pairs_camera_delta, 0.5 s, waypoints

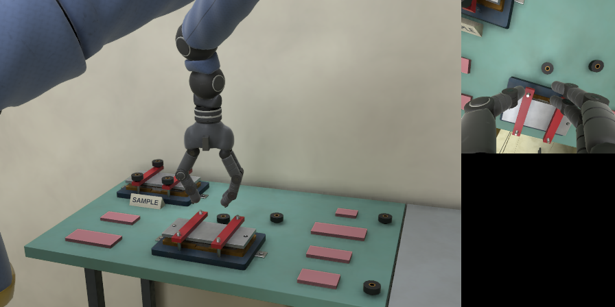R -45 95 1287, 2 95 31, 99 2 -12, 48, tips 0 -36 177, 15 34 178, -15 34 178. Base. Camera 1376, -2 -95 -31

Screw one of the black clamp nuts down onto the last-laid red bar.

position x=+23 y=+24 z=+46 rotation rx=+0.3 ry=-9.9 rz=-3.6 thumb thumb_x=+0 thumb_y=+0 thumb_z=+0 index index_x=+0 index_y=+0 index_z=+0 middle middle_x=+0 middle_y=+0 middle_z=+0 | base forward=+0 left=+0 turn_left=+0.0
